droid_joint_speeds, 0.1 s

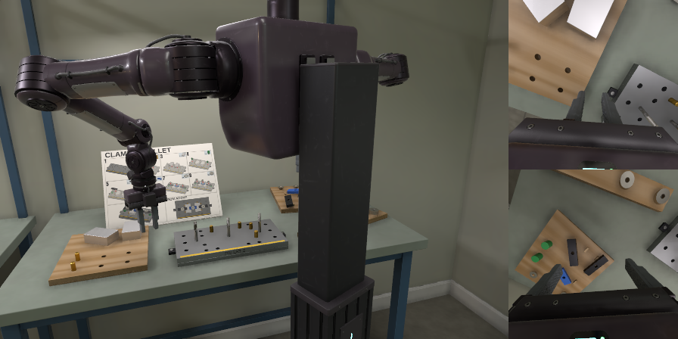R joints 65 90 -79 122 -78 -7 105, 333 -383 189, 0 0 -100, -28 96 0, 110. L joints 87 50 -119 109 -61 -11 -36, 401 224 97, 0 0 -100, -4 -100 0, 29. Torso joints 889. Base. Camera -537 547 525, 76 -59 -27, -62 -79 -2

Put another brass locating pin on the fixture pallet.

[0.00, 0.00, 0.00, 0.00, 0.00, 0.00, 0.00, 0.00, 0.12, 0.54, -0.08, -0.22, 0.04, 0.19, -0.73, 0.74, 0.000, 0.000, 0.000, 0.00]
